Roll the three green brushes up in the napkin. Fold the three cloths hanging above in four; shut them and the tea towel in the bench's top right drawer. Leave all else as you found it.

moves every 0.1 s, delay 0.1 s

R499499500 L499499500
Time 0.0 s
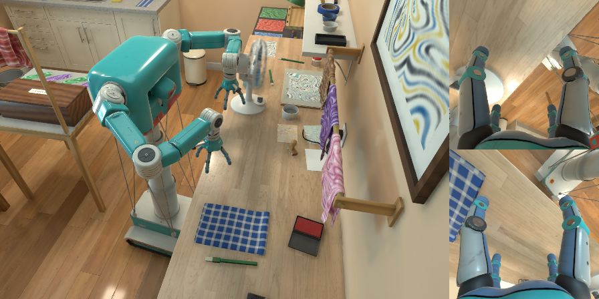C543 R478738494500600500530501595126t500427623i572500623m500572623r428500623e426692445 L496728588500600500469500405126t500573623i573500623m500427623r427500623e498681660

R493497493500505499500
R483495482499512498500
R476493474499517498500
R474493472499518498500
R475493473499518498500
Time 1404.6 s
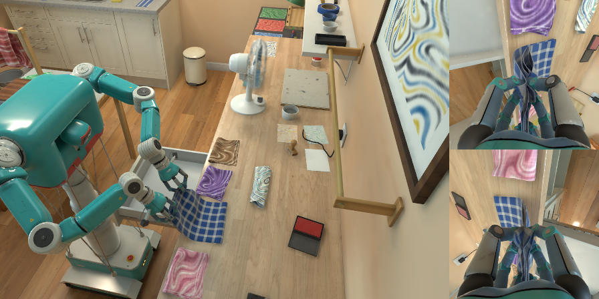C543 R442746427554584498452532582006t500489621i510500620m500508620r489500621e356718387 L448747461550584480576468556005t500512620i507500619m500493619r488500621e404696542

R498476499501500503500 L499477501501500504500
R498477500501500504500 L499477501501500504500
R499477500501501504500 L499477501501500503500
R499477500501500504500 L499478501501500503500
R499477499500500504500 L499478501501500503500
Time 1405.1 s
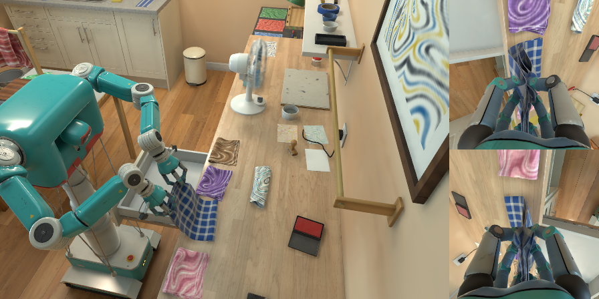C543 R442736427548588499450528582006t500489621i510500620m500508620r490500621e360711387 L447737461544588482578472556005t500512620i507500619m500493619r488500621e404690540

R499476499500500503500 L499477501501500504500
R499477500501500503500 L498477501500500504500
R498477500501500504500 L498477501500500503500
R498476500501500504500i483500490 L498476501501500503500
R498476500500500503500 L498476501501500503500
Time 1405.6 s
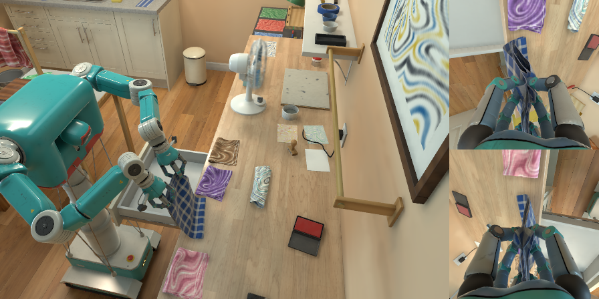C543 R441724427542591501448523582006t500489621i510500620m500508620r490500621e364704389 L447726461539591483580477556005t500512620i507500619m500493619r488500621e403683539

R497476499500500503500 L498476500501500503500
R497476500501500503500 L498476501501500503500
R498478502501500503500 L497478503501500503500
R498480504500500503500 L497480505500499503500e499486501
R497485507 L497485508
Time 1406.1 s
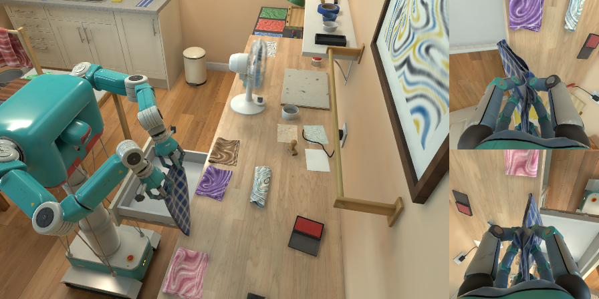C543 R440713427536593502447519582006t500489621i510500621m500508620r490500621e367696391 L446714461533593484581481555005t500512620i507500619m500493619r488500621e401677536

R496489511 L497490512500500500500
R496494515e502492502 L497495515
R498497517e503491503 L498497518
R499500518 L500500520
R500502520 L501502520
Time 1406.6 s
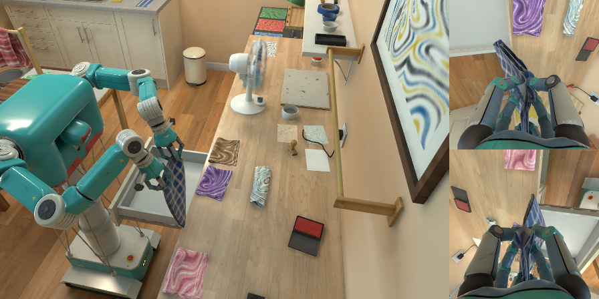C543 R439708433535594501447519582006t500489621i510500621m500508620r490500621e370691394 L445710467532594484581482555005t500512620i507500619m500493619r488500621e404674543

R502504520 L503504521
R503505521501500501500 L504505522501500501500
R504504521 L504505522t500494498i493500497m500506497r514500493
R503504521 L503504522500500501500t500492496i491500495m500508495r516500491
R503505522 L503505522t500490495i489500493m500511493r518500489
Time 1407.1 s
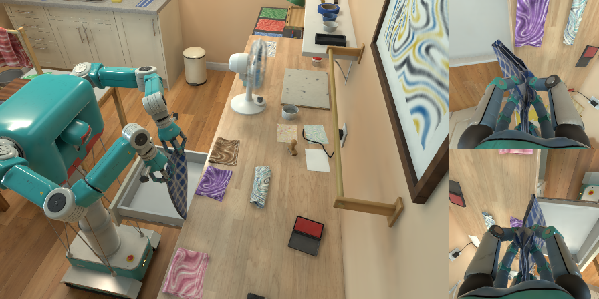C543 R441711444534594502446517583006t500489621i510500621m500508620r490500621e374692400 L447712478531594485581482555006t500512621i507500619m500493619r487500622e409677554

R503505522 L504505522t500489494i486500491m500513492r521500488
R504505521500500501500 L504505522
R504505521 L503504522500500501500t500489494
R503505521 L503504522r521500487
R503505521 L503505522m500513492
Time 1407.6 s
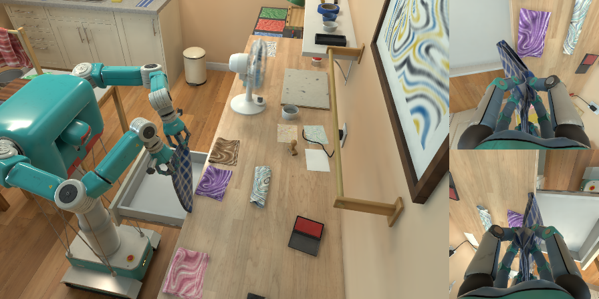C543 R443714456533594502446517582006t500489621i510500621m500508620r490500621e378692409 L449716490530594484582483555005t500511621i507500619m500493619r488500622e411680566

R503505521 L504505521501500501500
R503505521500500501500 L504504521
R503505519 L503505520
R503507516 L503507517e500503516
R502510511 L502510512500500501500e500503511
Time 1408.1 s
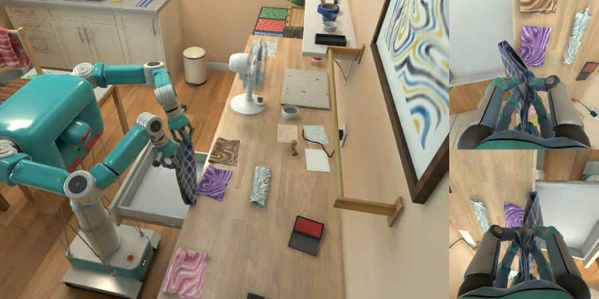C543 R445718467532595502446516582006t500489621i510500621m500508620r490500621e381693418 L451719501529595485582484555005t500511621i507500619m500493619r488500622e412683576

R501513506500500501500 L501512507
R501516502 L501515503500500501500
R501516500501500501500 L501516501501500501500
R500517500 L500516500501500501500
R500516499500501501500 L500516500500500501500
